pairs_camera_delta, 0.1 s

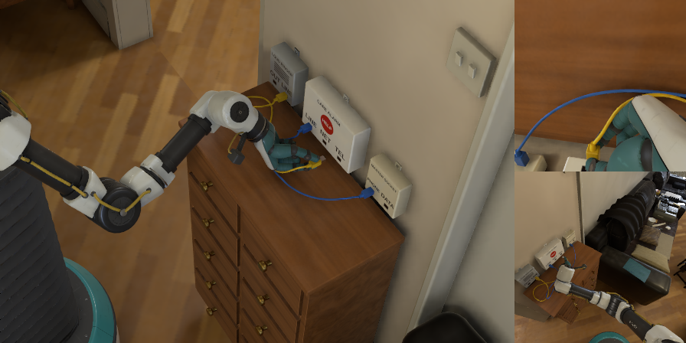R 117 -20 1849, 98 19 8, -17 55 82, 3, tips 15 33 124, 17 57 126, 6 46 63, -10 43 56, -22 42 51. Base. Camera 1511, 2 -61 -79

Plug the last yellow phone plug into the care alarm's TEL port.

position x=+4 y=+1 z=+5 rotation rx=-2.1 ry=-1.1 rz=-1.0 grip=-3 thumb thumb_x=+1 thumb_y=+10 thumb_z=-3 index index_x=+1 index_y=-10 index_z=-3 ring ring_x=+0 ring_y=-1 ring_z=+0 little little_x=+0 little_y=-1 little_z=+0 | base forward=+0 left=+0 turn_left=+0.0
